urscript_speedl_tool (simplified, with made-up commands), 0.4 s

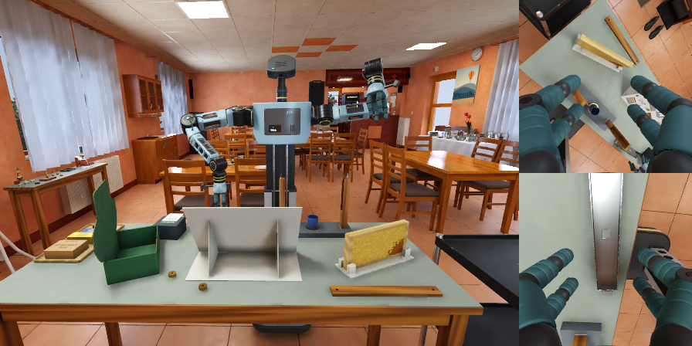R -203 471 1206, 1 100 2, -7 -2 100, 66, tips 19 -41 131, 19 41 131, -19 40 131, -19 -40 131. L 496 24 1077, -2 90 -44, -65 -35 -68, 51, tips 18 34 131, 19 -34 131, -19 -33 131, -19 34 131. Base. Camera 590, 0 24 97, 100 2 0

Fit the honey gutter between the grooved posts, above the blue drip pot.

right: speedl(in_tool([0.008, 0.002, 0.001, 0.01, 0.00, 0.00]), a=5)
right: rq_move(104)
right: set_thumb([0.000, 0.000, 0.000])
right: set_index([0.000, 0.000, 0.000])
right: set_middle([0.000, 0.000, 0.000])
right: set_ring([0.000, 0.000, 0.000])
left: speedl(in_tool([0.001, 0.000, 0.001, 0.00, 0.00, 0.00]), a=5)
left: rq_move(138)
left: set_thumb([0.000, 0.000, 0.000])
left: set_index([0.000, 0.000, 0.000])
left: set_middle([0.000, 0.000, 0.000])
left: set_ring([0.000, 0.000, 0.000])
set_base([0.000, 0.000, 0.000])
